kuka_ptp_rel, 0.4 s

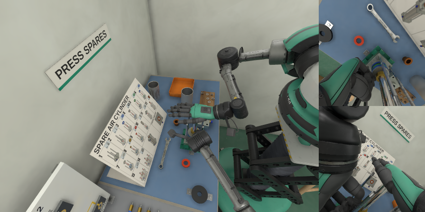R joints 77 17 -92 118 7 -99 94, 460 65 154, 45 2 -89, 89 0 45, 30, tips 55 104 74, 27 143 97, 4 153 101, -18 144 98, -40 123 85. L joints 53 56 -59 115 88 -73 133, 406 70 98, -11 -91 -41, -4 -41 91, 0, tips 21 -44 80, 17 -46 124, 6 -44 75, -10 -40 66, -22 -39 60. Torso joints 261. Base. Camera 426 465 729, 25 -63 -74, -96 -26 -10

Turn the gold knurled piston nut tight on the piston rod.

R: PTP_REL {A1 -0.03, A2 0.11, A3 0.05, A4 -0.23, A5 0.08, A6 0.35, A7 -0.05}
R: GRIP(30.0)
L: PTP_REL {A1 -0.45, A2 0.34, A3 0.46, A4 0.02, A5 -1.97, A6 1.92, A7 4.99}
L: SET_index({index_x -0.3, index_y -1.6, index_z 0.6})
